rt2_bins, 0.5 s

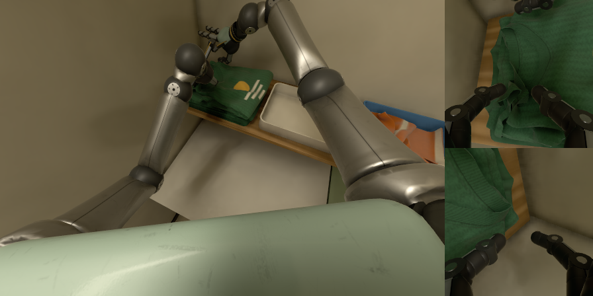R 840 -63 1278, 56 42 -72, 49 53 69, 29, tips 0 -24 144, 23 100 132, 0 22 146, -23 99 132. L 689 -2 1276, 73 -13 -67, -49 -78 -38, 30, tips 0 24 145, 23 -103 129, 0 -23 146, -23 -99 132. Base. Head -6 59. Camera 125 -8 1653, 51 -6 -86, -11 -99 0

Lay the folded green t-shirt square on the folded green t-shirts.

0 127 132 129 159 143 95 191 128 128 128 128 129 126 128 128 128 128 128 128 127 126 125 132 120 124 195 128 128 128 128 128 128 128 128 128 128 128 128 128 128 128 128 128
